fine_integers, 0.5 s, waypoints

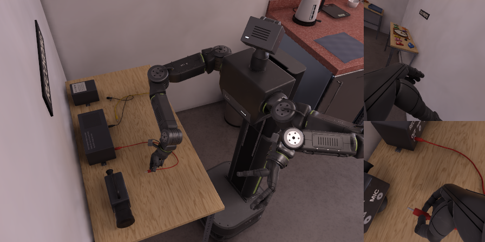R 561 11 95, 59 46 -66, -13 -75 -64, 3, tips 15 27 91, 15 47 92, 6 38 52, -9 36 47, -19 35 43. L 436 402 424, 88 -29 -38, -25 -96 16, 81, tips 13 10 103, 18 -89 104, 3 -89 105, -11 -90 102, -24 -88 86. Base. Camera 839 658 1168, -37 -57 -73, -85 52 3
56072,1067,9464,-23700,4430,-7177,256,1485,2723,9059,1540,4673,9221,570,3804,5234,-880,3643,4687,-1874,3496,4262,43615,40178,42403,24004,-1737,15584,8060,1263,1031,10331,1775,-8900,10427,331,-8949,10526,-1057,-9013,10209,-2364,-8790,8573,0,0,0

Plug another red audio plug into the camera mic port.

61201,645,5967,-23700,4435,-7176,0,1536,3373,8759,1690,3923,8721,571,3731,5309,-888,3660,4668,-1802,3497,4268,43614,40171,42401,24005,-1740,15589,8060,1263,1028,10332,1776,-8898,10428,331,-8947,10526,-1057,-9014,10208,-2364,-8789,8573,-16,18,1
